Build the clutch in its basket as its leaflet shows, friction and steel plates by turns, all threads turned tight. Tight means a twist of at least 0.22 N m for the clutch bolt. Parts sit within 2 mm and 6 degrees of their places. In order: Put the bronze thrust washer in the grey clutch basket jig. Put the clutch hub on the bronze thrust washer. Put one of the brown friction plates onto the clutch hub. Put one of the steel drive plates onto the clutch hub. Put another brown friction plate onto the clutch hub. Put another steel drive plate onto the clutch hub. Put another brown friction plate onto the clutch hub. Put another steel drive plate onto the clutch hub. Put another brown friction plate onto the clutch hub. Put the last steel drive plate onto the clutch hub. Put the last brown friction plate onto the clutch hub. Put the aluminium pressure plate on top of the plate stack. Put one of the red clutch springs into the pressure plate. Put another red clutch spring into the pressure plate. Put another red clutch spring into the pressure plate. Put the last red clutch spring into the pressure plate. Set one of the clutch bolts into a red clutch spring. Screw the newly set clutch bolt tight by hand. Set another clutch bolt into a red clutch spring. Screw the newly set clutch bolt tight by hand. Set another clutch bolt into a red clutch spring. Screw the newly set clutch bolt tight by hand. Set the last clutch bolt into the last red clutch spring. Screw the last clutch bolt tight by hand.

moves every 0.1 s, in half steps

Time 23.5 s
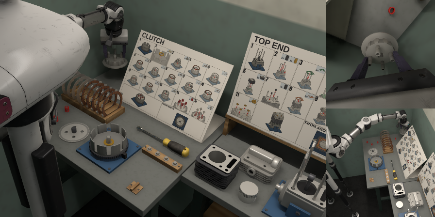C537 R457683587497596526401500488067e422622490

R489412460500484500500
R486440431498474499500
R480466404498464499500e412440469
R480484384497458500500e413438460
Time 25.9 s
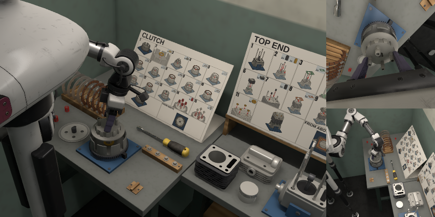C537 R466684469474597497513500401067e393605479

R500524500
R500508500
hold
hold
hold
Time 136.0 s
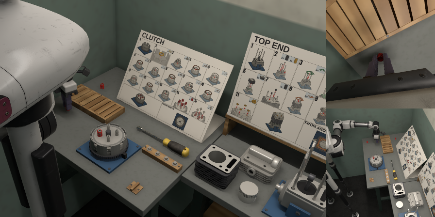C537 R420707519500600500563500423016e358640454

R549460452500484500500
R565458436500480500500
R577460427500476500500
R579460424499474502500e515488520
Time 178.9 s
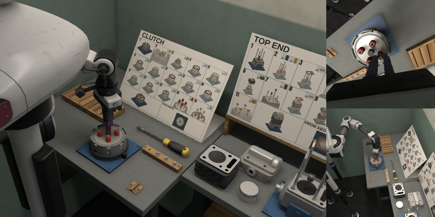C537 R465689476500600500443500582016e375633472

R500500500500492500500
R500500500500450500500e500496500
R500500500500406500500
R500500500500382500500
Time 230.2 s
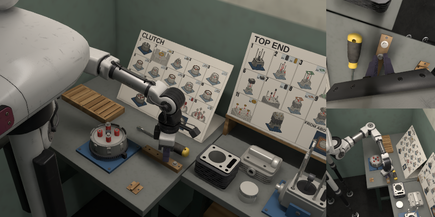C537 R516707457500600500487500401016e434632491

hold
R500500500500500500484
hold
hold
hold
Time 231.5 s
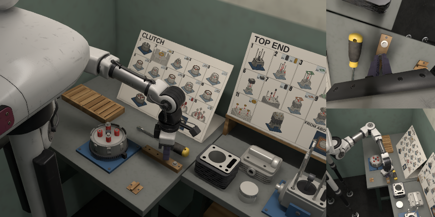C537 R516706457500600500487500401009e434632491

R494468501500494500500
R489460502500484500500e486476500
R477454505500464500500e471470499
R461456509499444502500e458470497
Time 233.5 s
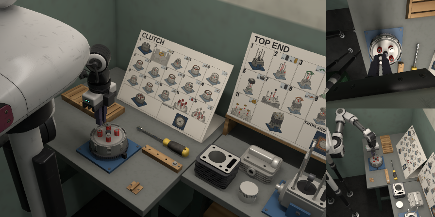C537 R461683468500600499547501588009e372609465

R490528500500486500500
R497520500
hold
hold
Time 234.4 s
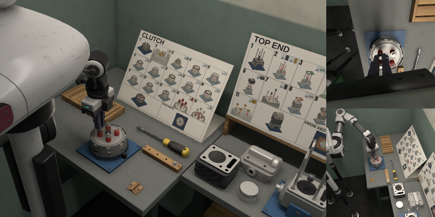C537 R460687469500600501544499590009e371611465

R497514500
R499512502
hold
hold
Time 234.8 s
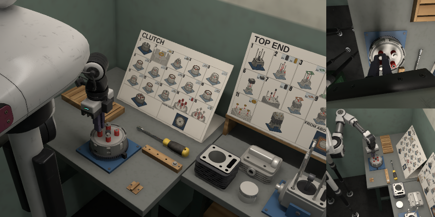C537 R459688468500600500544500590009e371612465

R500502503500548500500
R500502503500596500500e500512503
R500502503500622500500
R502504501500624500500e498514503
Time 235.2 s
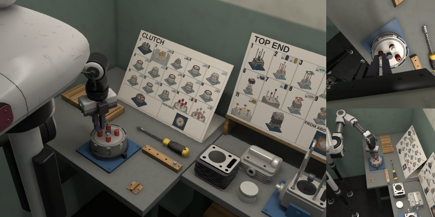C537 R459688468500600500589500546009e370614465

R502504501500626500500
R499504502500626500500e497514500
R499504502500626500500
R502504501500626500500e500512503
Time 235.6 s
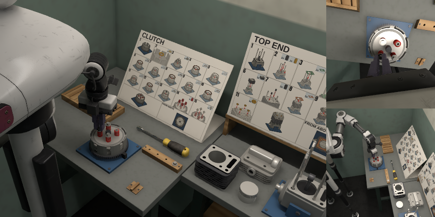C537 R459688468501600500596499472009e370617465

R502502501502626501500
R500504503502626501500
R500504503500624500500e499514502
R500504503500624500500
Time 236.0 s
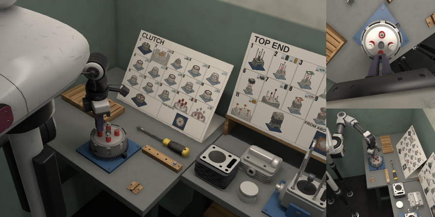C537 R459688468500600500540500409009e369620466

R502504501500626500500
R500504500500626500500e502510501
R500504500500626500500
R502504501500626500500
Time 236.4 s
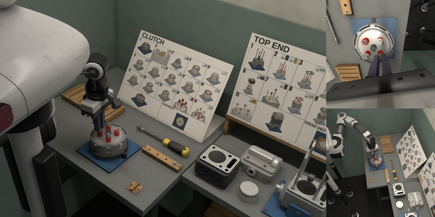C537 R459688468500600500447501416009e369622466

R502504501500626500500e499512502
R500504503500626500500
R499504502500626500500e498506499
R500504500500626500500
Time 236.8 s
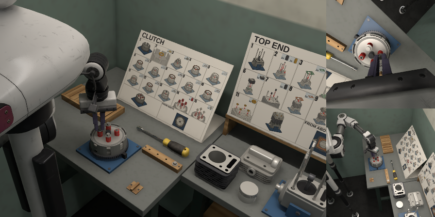C537 R459688468500600500401500487009e369624466

R500504500500626500500
R502502501500626500500e503508502
R502504501500626500500
R499504502500618500510
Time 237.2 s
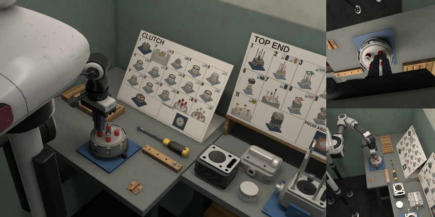C537 R459689468500600500419500559009e369626466

R499504502500576500507e498506499
R499504502500532500500
hold
R500502500
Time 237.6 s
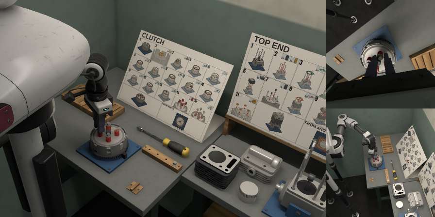C537 R459689469501600500444500583016e369627466

hold
R500498500502492501500
R500498500500452500500
R500498500500406500500e500492500
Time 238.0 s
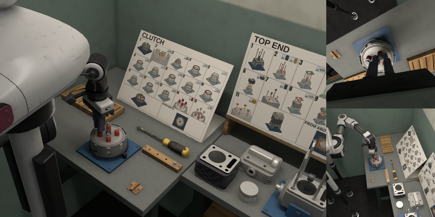C537 R459689469500600501434500575016e369626466

R500498500500382500500
R500498500500376500500e504486501
R500500500500376500500
R500500500500376500500
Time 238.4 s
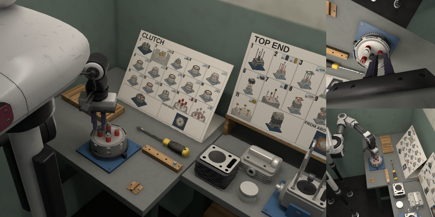C537 R459689468500600500401500490016e369624466

R502500501500376500500e500488500
R502500501500374500500
R500500500500376500500
R500500500500376500500e503490500
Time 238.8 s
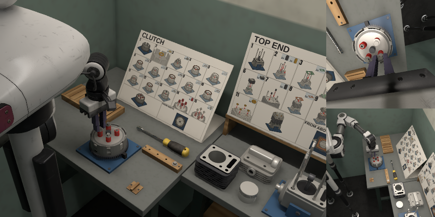C537 R459688469500600500444500417016e369623466

R500500500500376500500
R500500500500376500500e501484498
R500500500500376500500
R498500499502376501500
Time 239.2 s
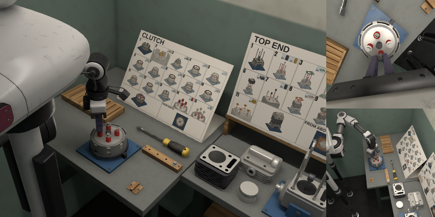C537 R459688469500600500517500401016e370620466

R500500500500374500500e501484498
R500500500500376500500
R500500500500376500500
R500500500500376500500e500486497
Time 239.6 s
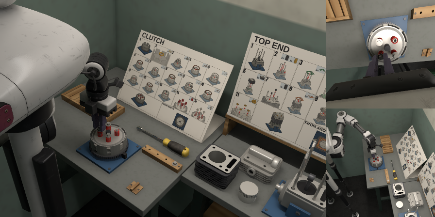C537 R459688469500600500586500449016e370617466

R500500500501376498500
R500500500500376500500
R500500500500376500500e506484499
R500500500500374500500
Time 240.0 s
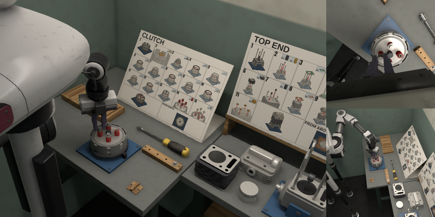C537 R459688469500600500594500533016e370614465

R500500500500374500500
R501500498500384500484e506482499
R500500500500424500500
hold
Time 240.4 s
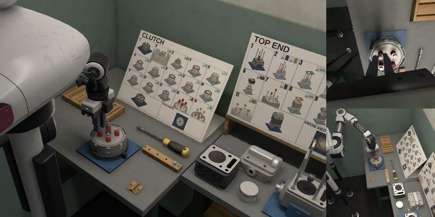C537 R459688469500600500546500589016e371611465

hold
hold
hold
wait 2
R500500500500548500500
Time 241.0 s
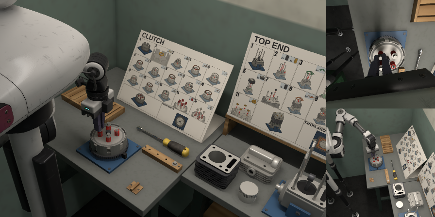C537 R459688468500600500544500590009e371611465

R500500500500596500500e496514502
R500500500500622500500
R500500500500624500500e499514502
R500500500500624500500
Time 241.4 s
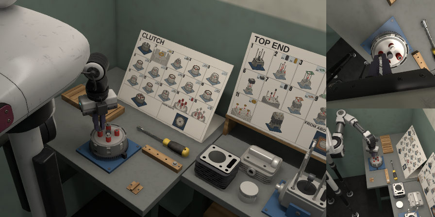C537 R459688469500600500593500536009e370614465

R500500500500624500500e497510500
R500500500500624500500
R500500500499624502500
R500500500499624502500e499516504
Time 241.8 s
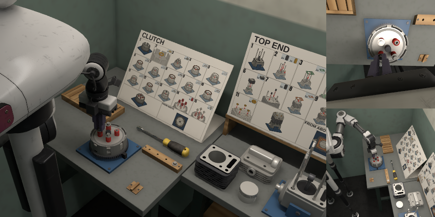C537 R459689468500600500588500452009e370618466

R500500500500626500500
R499500502500626500500e496508499
R499500502500624500500
R499500502502624501500e502506501
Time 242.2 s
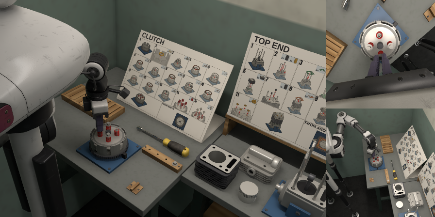C537 R459689468500600500519500402009e370620466

R500500500502624501500
R499500502502624501500e503508502
R499500502500624500500
R499500502500624500500e498506499
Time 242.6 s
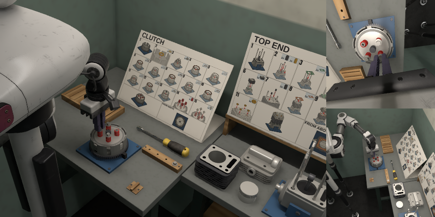C537 R459689468500600500437500422009e369623466

R499500502500624500500
R499500502502624501500
R499500502502624501500e502506501
R499500502500626500500
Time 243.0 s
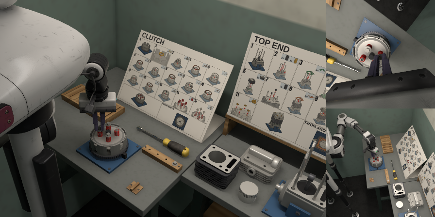C537 R459689468500600500401500487009e369625466

R500500503500626500500e500502500
R500502503500624500500
R500502503502616501510
R500502503502576501507
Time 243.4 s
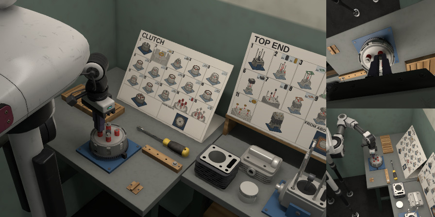C537 R459689468500600500433500574009e369626466

hold
R500500500500506500500
R502500501500500500500
R500500500
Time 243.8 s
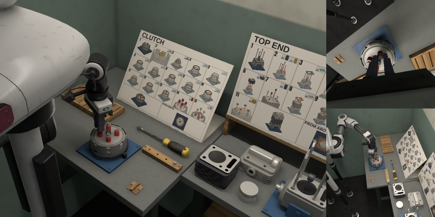C537 R459689469500600500444500583016e369627466

R500502500500490500500
R500502500500450500500e500492500
R500500500500406500500
R500500500500382500500e503484500
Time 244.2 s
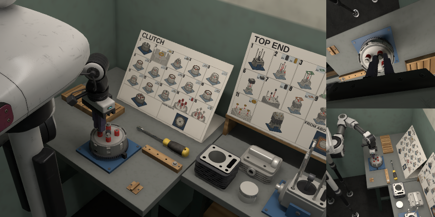C537 R459689469500600500421500561016e369626466

R500500500500378500500
R500500500500376500500
R500500500501376498500
R500500500501376498500e504488498
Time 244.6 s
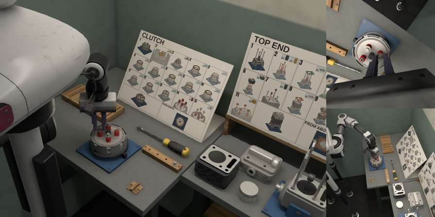C537 R459689469500600500401500490016e369625466

R500500500500376500500
R500500500500374500500
R500500500500374500500e503488500
R500500500500376500500
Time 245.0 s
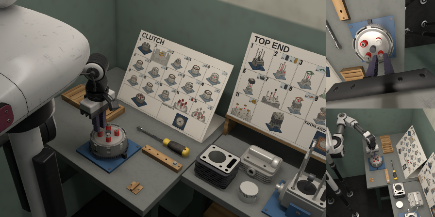C537 R459689469500600500454501411016e369622466

R500500500500376500500
R500500500500376500500e504490501
R500500500500376500500
R500500500500376500500e503484500
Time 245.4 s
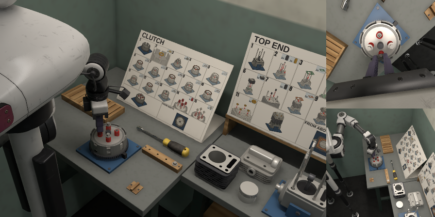C537 R459689469500600501538500407016e370620466

R498500499500376500500
R500500500500376500500e501484498
R501500498500376500500
R500500500500376500500
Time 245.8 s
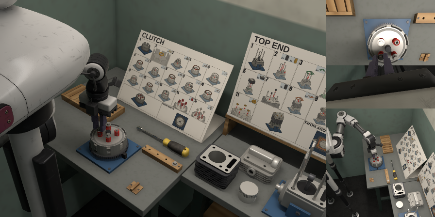C537 R459689469500600500595500469016e370617466

R500500500501376498500e498484496
R500500500501374498500
R500500500500374500500
R500500500500376500500e506484499
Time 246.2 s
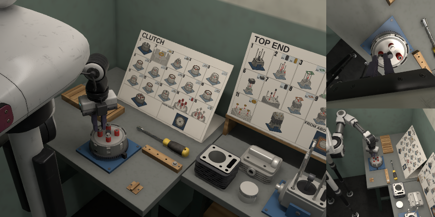C537 R459689468500600501590500544016e370615465

R500500500500384500484
R500500500500424500500
R500500500500468500500
hold
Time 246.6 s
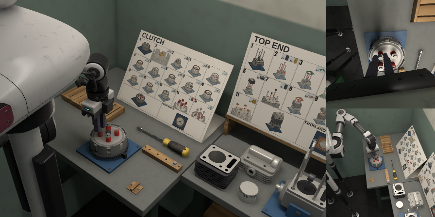C537 R459689469500600500544500590016e371612465

hold
hold
hold
hold
R500500500500548500500e500502500
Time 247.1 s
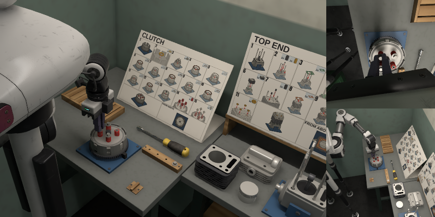C537 R459689469500600500545500589009e371612465

R500500500500598500500
R500500500500624500500e494516501
R500500500500624500500
R500500500499624502500e498514503
